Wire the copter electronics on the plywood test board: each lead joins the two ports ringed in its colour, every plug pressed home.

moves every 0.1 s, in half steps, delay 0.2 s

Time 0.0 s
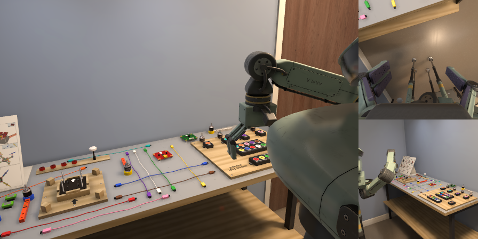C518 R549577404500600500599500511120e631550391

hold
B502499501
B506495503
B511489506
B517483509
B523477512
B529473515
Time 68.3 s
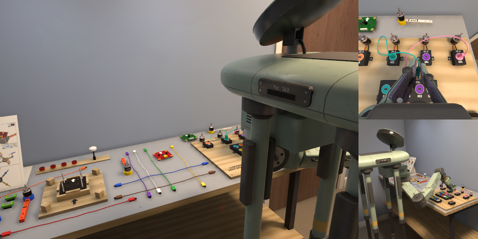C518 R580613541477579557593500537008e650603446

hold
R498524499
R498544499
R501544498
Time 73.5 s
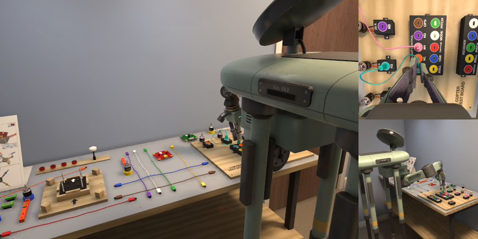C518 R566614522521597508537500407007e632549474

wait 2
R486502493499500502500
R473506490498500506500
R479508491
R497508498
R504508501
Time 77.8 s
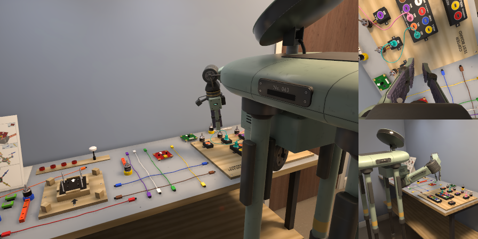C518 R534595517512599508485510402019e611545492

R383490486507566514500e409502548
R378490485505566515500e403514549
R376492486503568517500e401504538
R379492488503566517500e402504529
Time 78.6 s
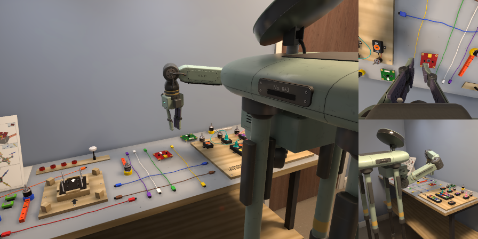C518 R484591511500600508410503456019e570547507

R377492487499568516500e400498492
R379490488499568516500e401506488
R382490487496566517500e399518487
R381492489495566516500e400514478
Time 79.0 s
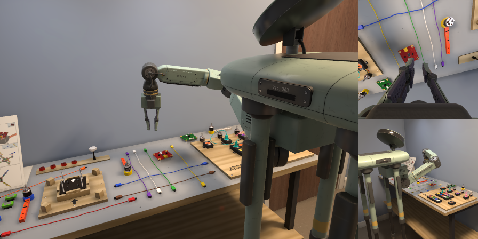C518 R458589508494599509400494502019e548548507

R379492488494566517500
R380490486494566517500
R383490488495564516500
R393492492493558514500
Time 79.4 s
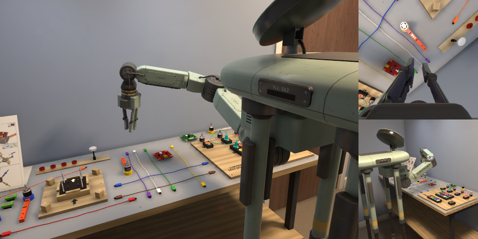C518 R433587505487599508413485548019e526549500

R418494494494544513500
R446496498496530509500
R474496500499516504500
R492498502
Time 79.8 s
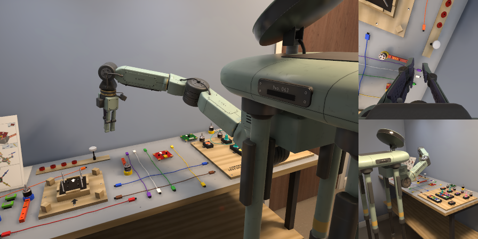C518 R414586503482598509438482576019e510550490

hold
hold
hold
hold
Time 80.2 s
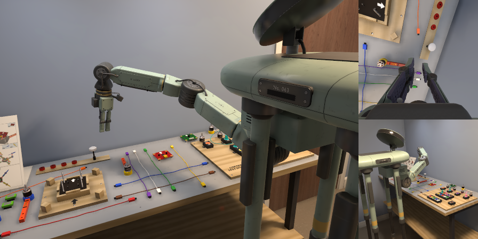C518 R412586503482598510442481579019e509550489

B500502500
B500508500
B501516500
B501525500
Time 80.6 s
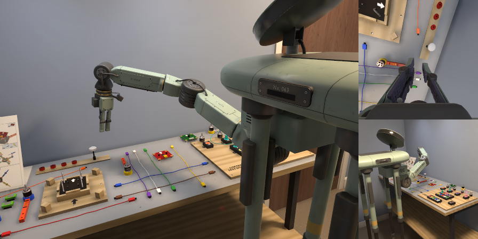C518 R411585503481598510441481579019e509550489

R498502499500500500500 B501532500
R500502500 B501537500
B501540500
B501538500
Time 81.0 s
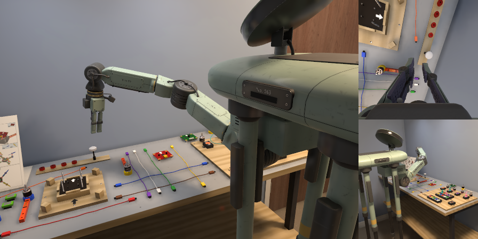C518 R399585499481598510442481579019e497550485

B501535500
B501531500
B500525500
B500516500
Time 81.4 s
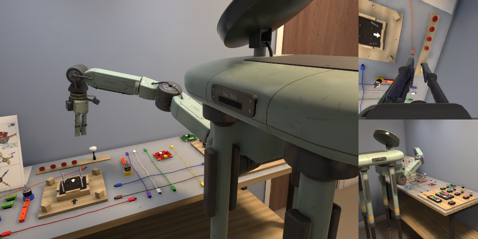C518 R385586493482598510441481579019e483550480

B500507500
hold
hold
hold
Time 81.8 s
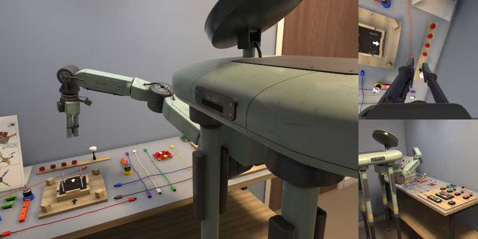C518 R381586492482598510442481579019e479550478

hold
hold
R498518499499500497500
R497542498497500493500
R495576497493500488500
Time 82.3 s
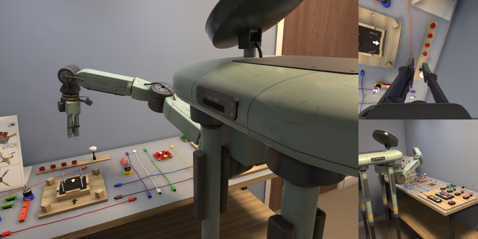C518 R381587492482598510441481579019e479551478

R494602494491500485500
R494618494490500482500
R493614493490500482500
R495586497493500486500
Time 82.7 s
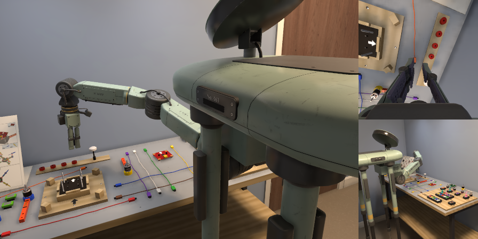C518 R380606491492600504440492580019e473560477

R498556496497500491500
R498526499
hold
R500500500500500500500
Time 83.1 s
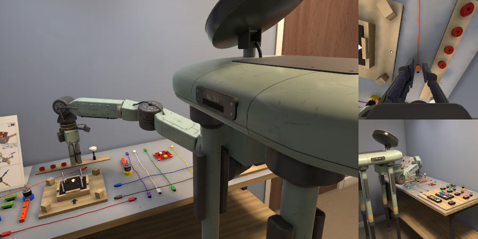C518 R379619490500600500440500580019e468568474

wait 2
R506516506
R514534512500498500500
R514540512
R507534507
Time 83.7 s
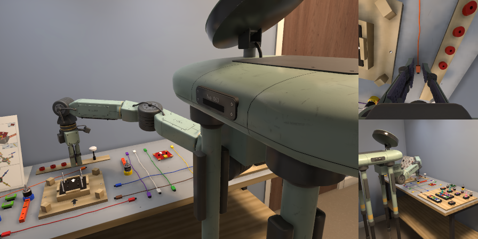C518 R380621490500600500440500580019e470569476

R502522501
R502514501
hold
hold
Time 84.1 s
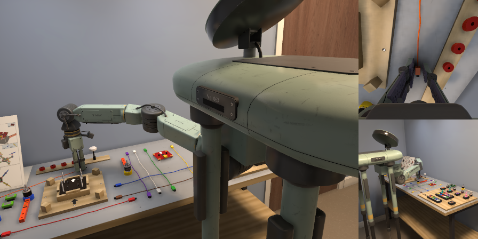C518 R382628492500600500439500579019e471571478

hold
R500500500500500500491
hold
hold
hold
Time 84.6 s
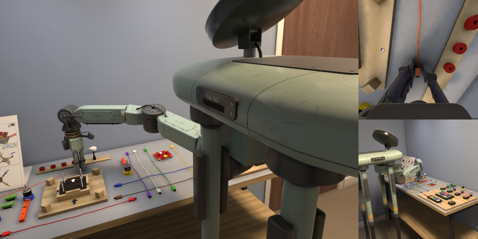C518 R382628492500600500439500579019e471571478

hold
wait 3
R498484499
R500464500500498500500
R500436500501490503500
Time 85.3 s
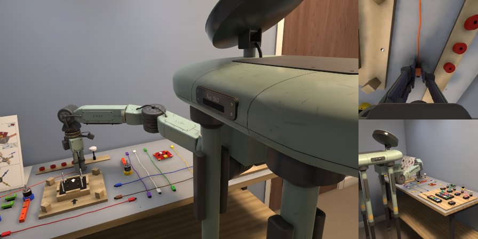C518 R382627492500600500439500579013e471571478

R499416502504476505500
R499402502508450510500
R497400501512428515500
R499402502518414516500
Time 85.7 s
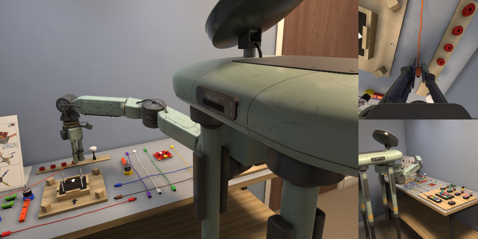C518 R381611492496600502425495566013e473563477

R499400502523408515500
R498400499527404513500
R497402501530404512500
R499404502534406510500
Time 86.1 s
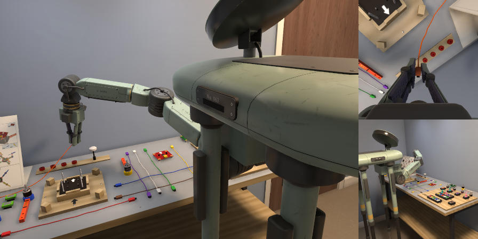C518 R381591492481598510402480508013e480553480

R499406502538406508500e525480509
R501414498539410502500e518488505
R503422502543410500500e514494507
R504426501545410496500e516496505
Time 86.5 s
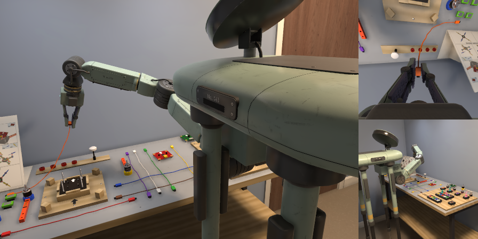C518 R381569492465592518426485434013e486548482

R507430500547412495500
R506430499549414494500e512492503
R506430499550416492500e509494501
R506430499554414490500e510488499
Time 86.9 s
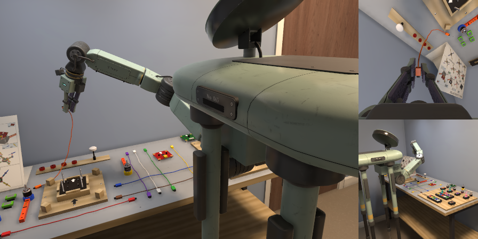C518 R382556492456587523472511405013e489546482

R507430500557418489500e508490498
R507430500560420489500e508488498
R506432499561422487500e502494497
R506430499562424485500e503490495
